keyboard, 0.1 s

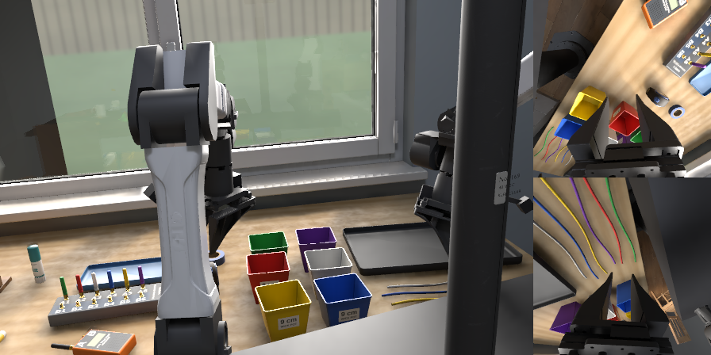R 325 416 773, -32 93 -15, -29 -25 -93, 30. L -141 350 753, -5 100 5, -76 -7 65, 44. Camera 547, -2 29 96, 100 7 0

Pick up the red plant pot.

R> a3 f8 s4 q3 j2 L> d8 f2 w6 e4 x3
